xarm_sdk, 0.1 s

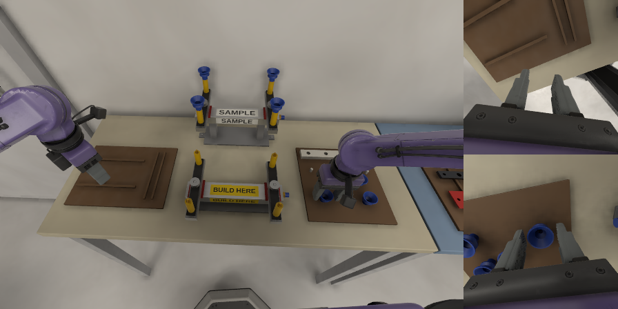R 402 -295 890, 0 -1 -100, 9 100 -1, 50. L 437 318 1002, 0 0 -100, -64 -77 0, 38. Base. Camera 125 -4 1464, 61 -3 -79, -5 -100 0
right.set_servo_cartesian([401.9, -294.9, 890.4, -179.7, -0.2, 174.6])
right.set_gripper_position(452)
left.set_servo_cartesian([437.0, 317.6, 1002.3, -180.0, -0.2, -39.8])
left.set_gripper_position(339)
base.move(0.0, 0.0, 0.0)

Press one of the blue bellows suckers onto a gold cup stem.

right.set_servo_cartesian([401.8, -295.2, 882.3, -179.8, -0.1, 174.6])
left.set_servo_cartesian([436.9, 317.6, 1002.4, -180.0, -0.2, -39.8])
